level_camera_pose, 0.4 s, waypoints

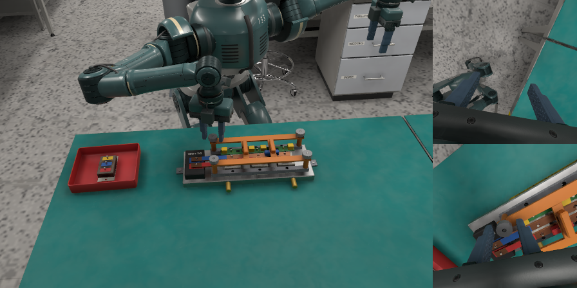R -39 689 803, 0 100 0, 96 0 -26, 38. L 484 573 1095, -3 100 -1, 11 -1 -99, 80. Base. Camera 780, -3 67 74, 100 4 0
R490672451500600500596500474038 L621643524497600499511499401080 B500500500

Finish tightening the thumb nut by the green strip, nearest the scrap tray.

R490672451500600500596500473015
